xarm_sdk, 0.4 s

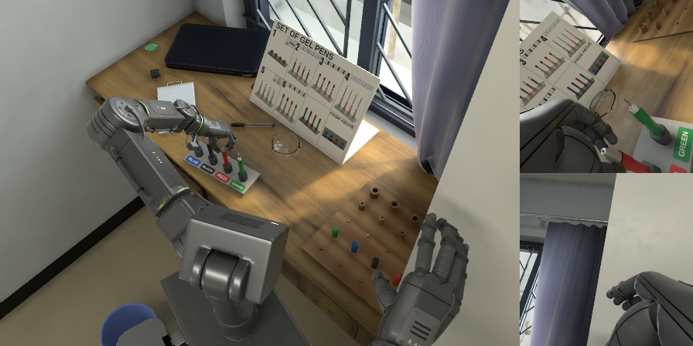R 234 -120 1640, 53 74 -42, 65 -3 76, 81, tips 13 -10 103, 18 89 104, 3 90 105, -11 90 102, -24 88 86. L 274 612 1007, -1 0 -100, -99 15 1, 19, tips 12 -24 105, 20 -56 105, 5 -55 106, -8 -33 53, -18 -33 48. Base. Camera 5 -276 2165, 22 53 -82, 87 -49 -8
right.set_servo_cartesian([234.2, -120.4, 1640.1, 118.9, -29.3, 129.2])
right.set_gripper_position(850)
right.move_thumb(12.6, -10.4, 103.3)
right.move_index(17.7, 89.0, 104.3)
right.move_middle(3.3, 89.6, 105.3)
right.move_ring(-10.5, 89.9, 102.2)
right.move_little(-23.7, 87.9, 85.8)
left.set_servo_cartesian([273.6, 612.4, 1007.5, 179.7, -0.1, -98.8])
left.set_gripper_position(199)
left.move_thumb(12.4, -23.9, 105.3)
left.move_index(20.1, -55.7, 105.5)
left.move_middle(4.8, -55.1, 105.7)
left.move_ring(-8.0, -33.2, 52.9)
left.move_little(-18.2, -32.9, 47.5)
base.move(0.0, 0.0, 0.0)

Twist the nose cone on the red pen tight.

right.set_servo_cartesian([234.6, -120.0, 1640.1, 118.9, -29.4, 129.2])
right.move_thumb(12.5, -10.3, 103.3)
left.set_servo_cartesian([273.7, 611.9, 1008.1, 179.9, 0.0, -45.2])
left.set_gripper_position(217)
left.move_thumb(12.4, -22.3, 104.3)
left.move_index(20.2, -56.0, 105.5)
left.move_middle(4.7, -56.1, 105.7)
left.move_ring(-8.0, -33.2, 54.9)
left.move_little(-17.3, -32.9, 49.2)
base.move(0.1, 0.0, 0.0)
